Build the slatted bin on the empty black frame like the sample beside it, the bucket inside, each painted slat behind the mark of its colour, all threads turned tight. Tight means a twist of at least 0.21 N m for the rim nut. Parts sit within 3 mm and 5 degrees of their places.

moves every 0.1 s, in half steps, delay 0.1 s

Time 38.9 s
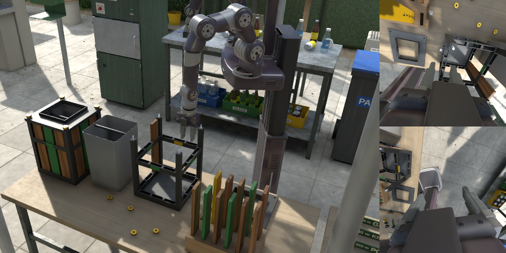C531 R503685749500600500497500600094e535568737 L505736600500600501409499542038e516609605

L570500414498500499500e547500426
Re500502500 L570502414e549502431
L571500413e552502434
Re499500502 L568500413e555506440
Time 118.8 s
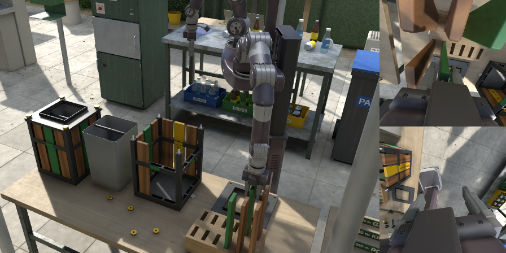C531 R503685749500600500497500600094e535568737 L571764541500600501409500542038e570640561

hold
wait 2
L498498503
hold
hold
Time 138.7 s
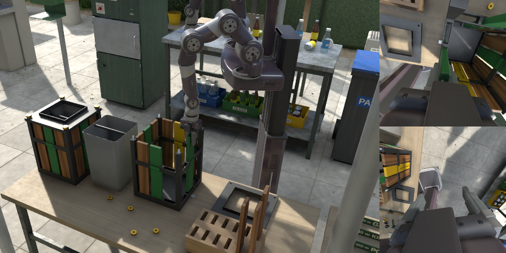C531 R503685749500600500497500600094e535568737 L507757623501600500409501542021e505629623

L502532501
L503528499
L503520499
L503508499
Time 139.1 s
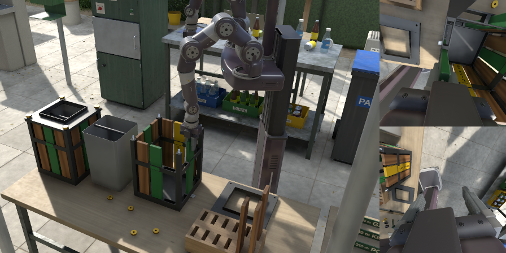C531 R503685749500600500497500600094e535568737 L507764623501600500409501542021e504637622

hold
hold
hold
L502502501500500500517
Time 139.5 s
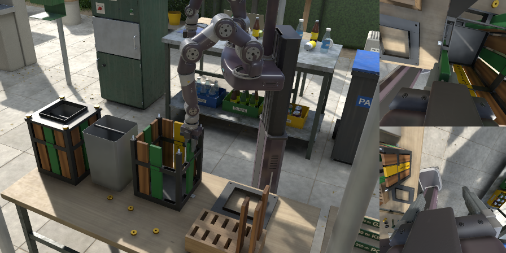C531 R503685749500600500497500600094e535568737 L507765623501600500409501542021e504638622

hold
hold
hold
L503496499
L503486499
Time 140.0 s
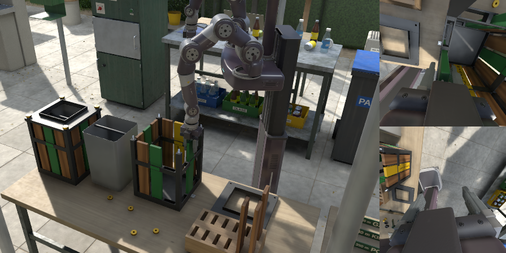C531 R503685749500600500497500600094e535568737 L507766623501600500409501542038e504638623

L501470498
L501446498
L503424499
L509410494
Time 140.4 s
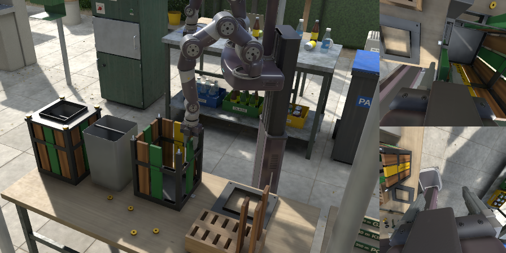C531 R503685749500600500497500600094e535568737 L507759623501600500409501542038e505632622

L517410485
L531424465500500500500
L545444448
L559468434500500500500
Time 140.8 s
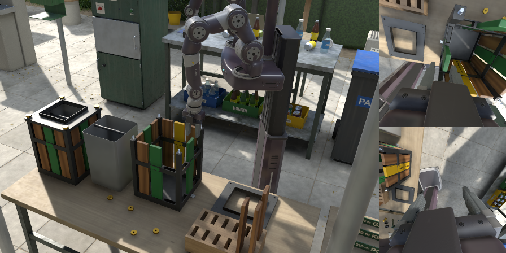C531 R503685749500600500497500600094e535568737 L510741619500600500409500542038e511613619

L567486425
L571496420
L571498420
L572498421
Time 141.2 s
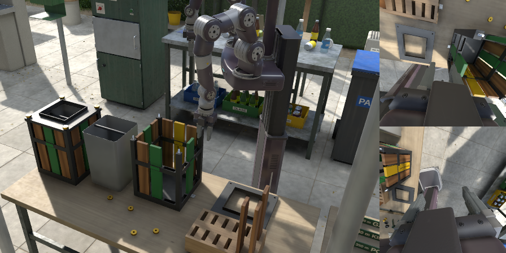C531 R503685749500600500497500600094e535568737 L523736603499600501409499542038e521609601

L572498421
L571498423
L570498422
L570498422498500496500
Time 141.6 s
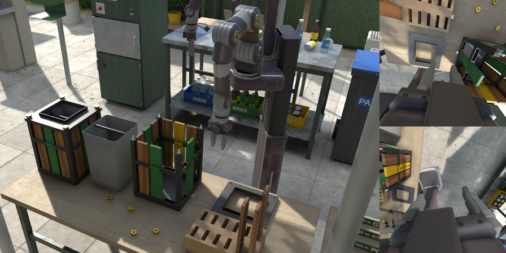C531 R503685749500600500497500600094e535568737 L538736586499600501409498542038e539609585

L570498422e569500455
Re500498500 L570496422e565500440
L569498423e562502440
Re506502499 L569500423e562506465
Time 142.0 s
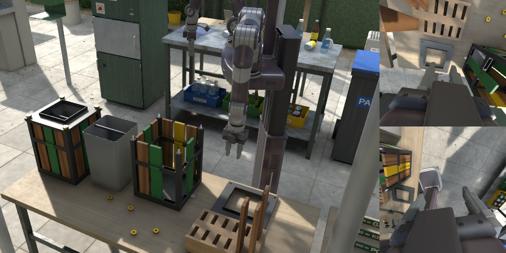C531 R503685749500600500497500600094e534567738 L554736569500600501409500542038e555609574

Re503502499 L570500422e561510481
L570498424
L571496423
L566506427
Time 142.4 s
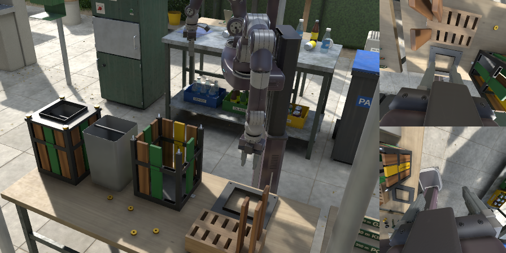C531 R503685749500600500497500600094e535568738 L568736552500600501409499542038e568610568

L562516433
L547536448
L531558465
L517574482
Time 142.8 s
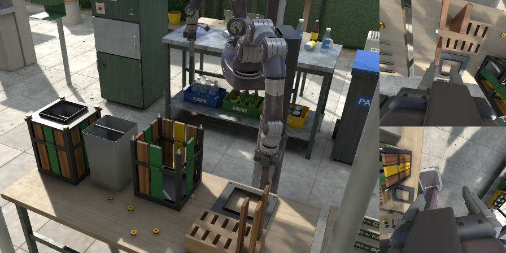C531 R503685749500600500497500600094e535568738 L581740538500600501409499542038e577618564

L506580494
L502576501
L501566503
L501548503
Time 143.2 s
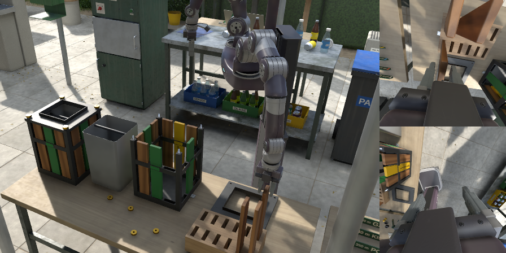C531 R503685749500600500497500600094e535568738 L583757536500600501409499542038e579634560

L500528500
L499512502
hold
hold
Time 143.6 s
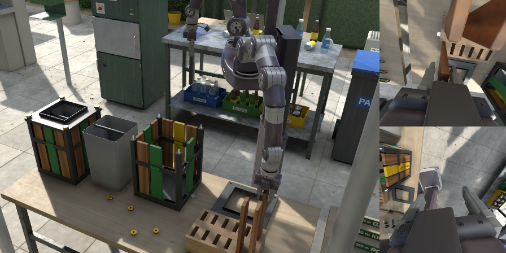C531 R503685749500600500497500600094e535568738 L583764535500600501409500542038e579641560

hold
hold
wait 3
L499498504500500500463
hold
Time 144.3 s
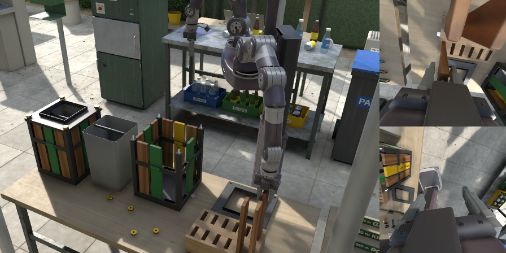C531 R503685749500600500497500600094e535568738 L583764536500600501409500542037e578641560

L499498502
hold
L499490502
L501478503
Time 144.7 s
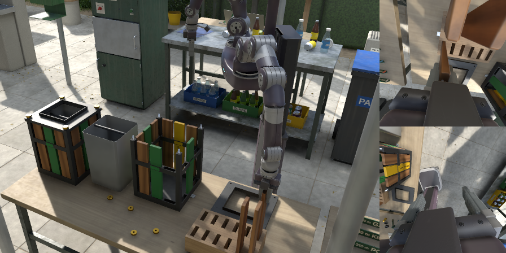C531 R503685749500600500497500600094e535568738 L583764536500600501409500542020e578641560

L502456501
L500432500
L499418502
L499414502500504500500
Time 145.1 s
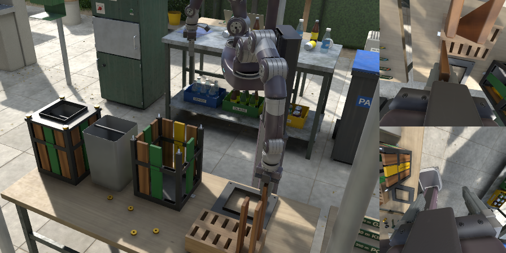C531 R503685749500600500497500600094e535568738 L583754535500600500409500542021e578633561

L499408502500512500500
L498398503500522500500
L491390506500530500500
L483390508500536500500
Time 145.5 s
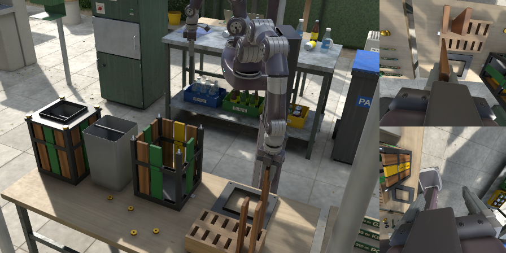C531 R503685749500600500497500600094e535568738 L582733536500600500415500553020e578615565

L471398514500538500500
L459404521500538500500
L446416526500538500500
L434428533500538500500
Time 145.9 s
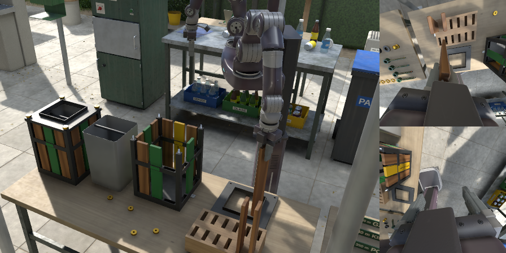C531 R503685749500600500497500600094e535568738 L575712539501600500433500574020e573596574

L424444538502538501500
L412458542502538501500
L405470547500536500500
L402482549500534500500
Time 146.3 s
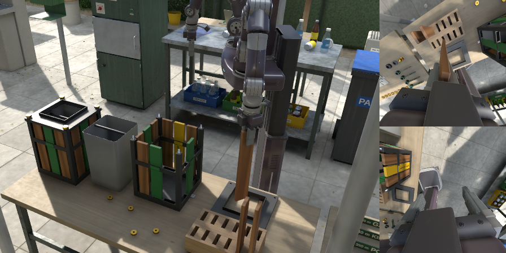C531 R503685749500600500497500600094e535568737 L558701547501600500457500590020e563585583

L402490549502532501500
L400496548502532501500
L400498548501532503500
L399498550501530503500
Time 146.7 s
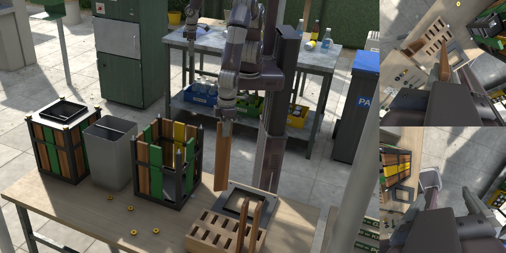C531 R503685749500600500497500600094e535568737 L536700557501600500480500598020e551582590

L402496549502530501500
L402496549500530500500
L400498548499530502500
L400498548501530503500
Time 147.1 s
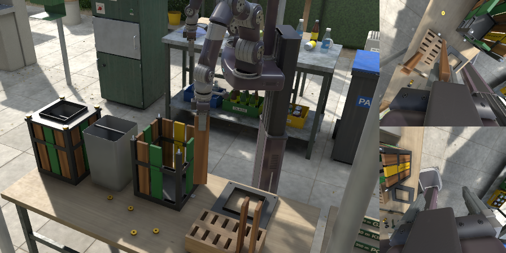C531 R503685749500600500497500600094e535568737 L515699567501600500502500600020e539582596

L400496551502530501500
L402496549502530501500
L404498549501530503500
L410500551501532503500
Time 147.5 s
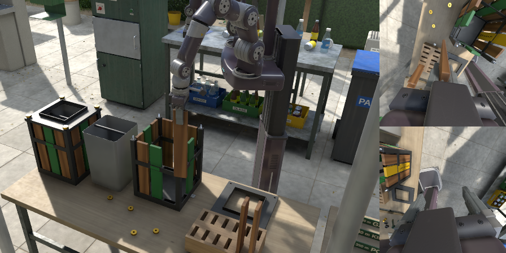C531 R503685749500600500497500600094e535568737 L493699578502600500524499597020e527585602

L427500555499528502500
L453504555499520502500
L480508559501512503500
L504512563502504501500
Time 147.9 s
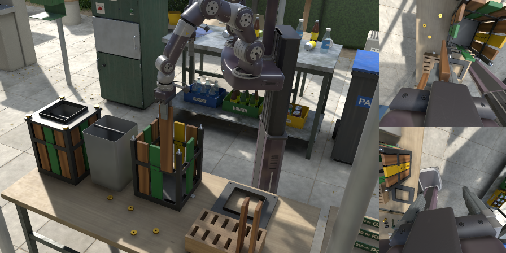C531 R503685749500600500497500600094e535568737 L479701589501600499541500591020e518588608

L515510556
L514506536
L510504521
hold
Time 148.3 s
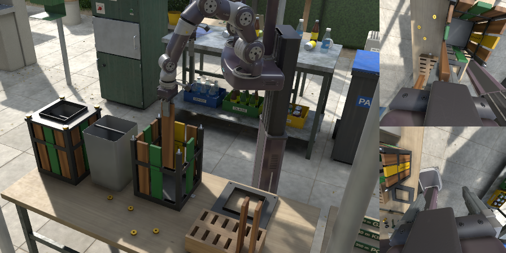C531 R503685749500600500497500600094e535568737 L481703599501600500542500591020e517588613

hold
hold
hold
L504496501
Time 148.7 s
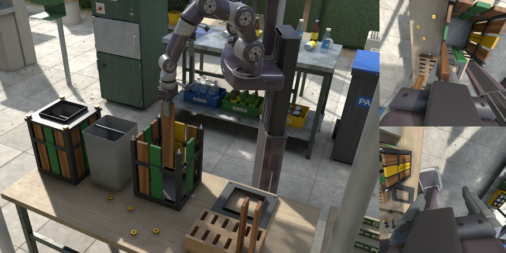C531 R503685749500600500497500600094e535568738 L481704600501600500542500591020e517588614

hold
L504502501
L504508501
L503514499
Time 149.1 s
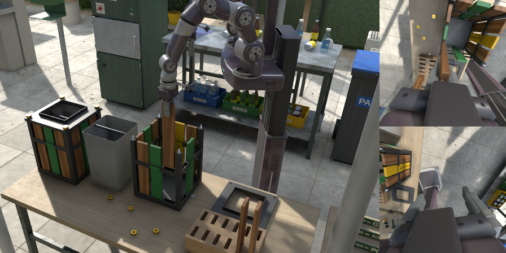C531 R503685749500600500497500600094e535568738 L482704600501600500542500591020e517588614

L503516499
L504516501
L504510501
L503504499
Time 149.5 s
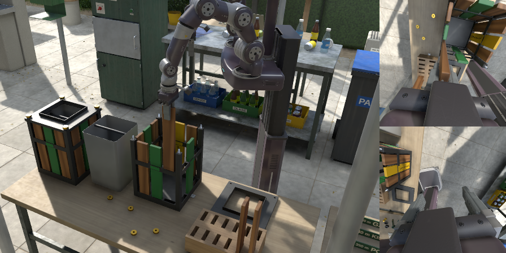C531 R503685749500600500497500600094e535568738 L482708600501600500542500591020e515590613

hold
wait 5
L504496501
hold
hold
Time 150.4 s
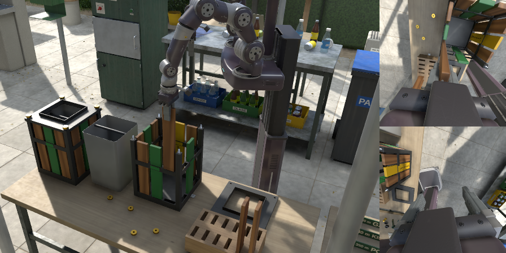C531 R503685749500600500497500600094e535568738 L482709600501600500542500591020e515591613

hold
L502510501
L502526501
L502550501
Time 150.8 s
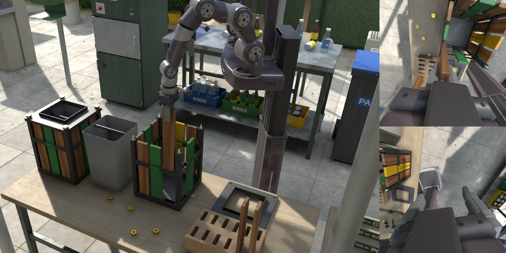C531 R503685749500600500497500600094e535568738 L482711600501600500542500591020e515592612

L503572499
L503588499
L502594501
L502598501
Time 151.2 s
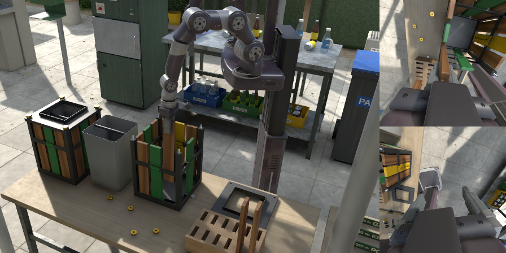C531 R503685749500600500497500600094e535568738 L482728600501600500542499591020e508603610

L503596502
L504586501
L504572501
L502556501
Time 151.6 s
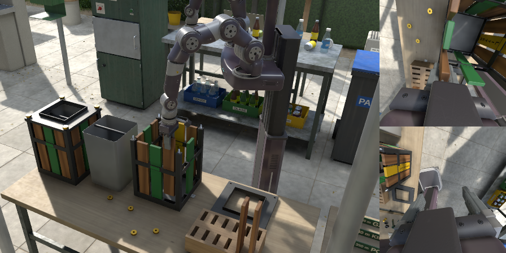C531 R503685749500600500497500600094e535568737 L482748600501600500542499591021e502622607

L502542501
L502532501
L502530501
L502530501
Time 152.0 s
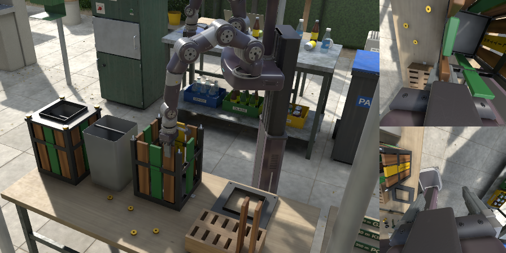C531 R503685749500600500497500600094e535568737 L482758600501600500542499591020e500632607

L502528501
L502524501
L503518499
L503508499
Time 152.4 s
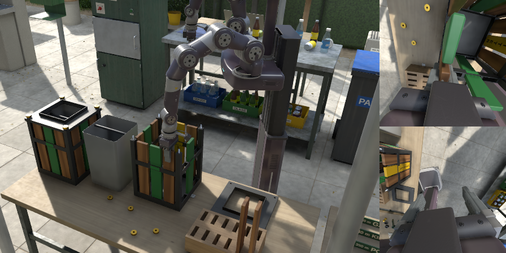C531 R503685749500600500497500600094e535568738 L482765600501600500542499591020e499639607

hold
hold
L502500501
L502502501500500500517
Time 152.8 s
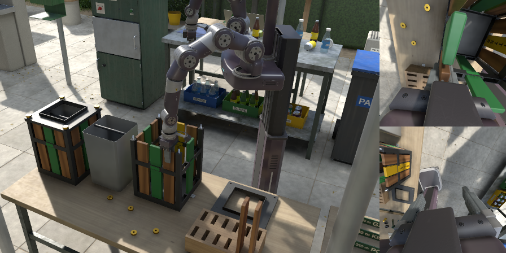C531 R503685749500600500497500600094e535568738 L482765600500600500542500591021e499640606

hold
hold
hold
L502494501
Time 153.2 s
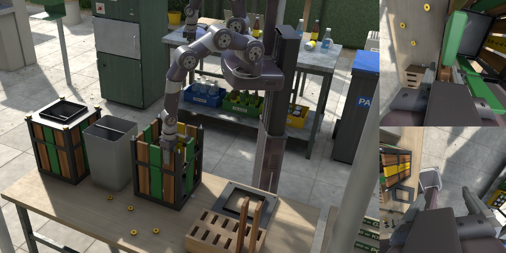C531 R503685749500600500497500600094e535568738 L482766600501600500542500591038e499641607

L502484501
L502470501
L503444499
L503422499
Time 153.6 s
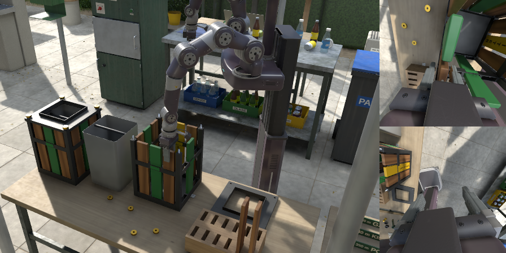C531 R503685749500600500497500600094e535568738 L482761600500600500542500591038e499638607

L508414496
L514418490500500500500
L517436485
L519456482500496500500
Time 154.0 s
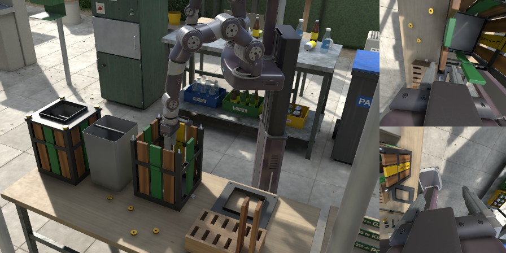C531 R503685749500600500497500600094e535568738 L484744598499600500542500591038e503621607

L526470476500486500500
L531476468501476498500
L543482454501470498500
L555488443500466500500
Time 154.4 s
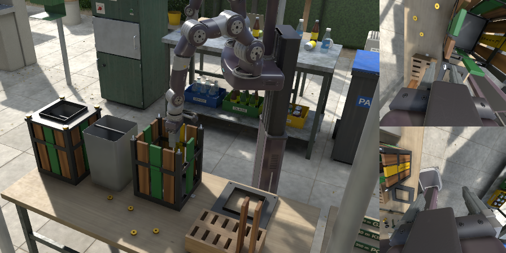C531 R503685749500600500497500600094e535568738 L489737592500600500530500595038e507613603

L563494439500464500500
L565496435499462497500
L566498434498462499500
L566500434498464499500
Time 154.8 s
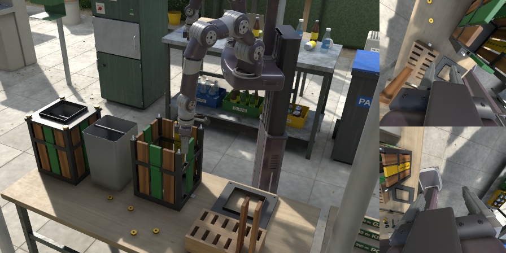C531 R503685749500600500497500600094e535568738 L502736578500600500503500600038e516611592

L566498434500464500500
L566498431500462500500
L567498432498462499500
L568498435499464497500
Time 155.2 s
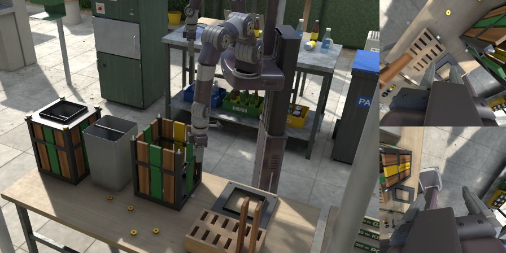C531 R503685749500600500497500600094e535568738 L516736564499600501475499597038e527611581

L566498434499464497500
L565498433498464499500
L566498434498464499500
L566498434498464499500
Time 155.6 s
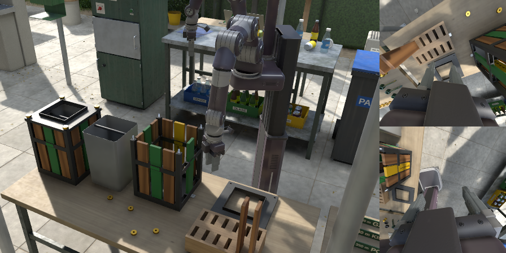C531 R503685749500600500497500600094e535568738 L530736549500600501450499586038e538613572

L565498433498462499500
L565496433498462499500
L566498434501464498500
L564498434499464497500
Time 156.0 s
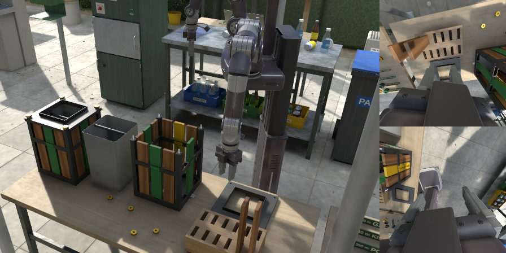C531 R503685749500600500497500600094e535568738 L544736534500600501427499569038e550615565

L559502441498464499500
L552506448498466499500
L538512461498474499500
L527516475498480499500
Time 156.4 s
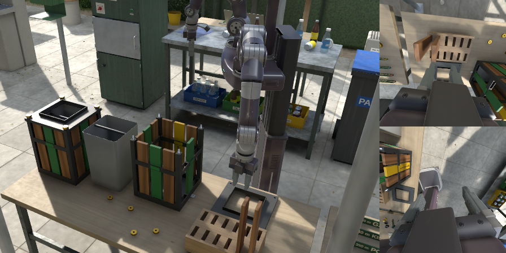C531 R503685749500600500497500600094e535568738 L556737522500600501412500548038e559621561

L519530482
L516548484
L509566490
L505578496
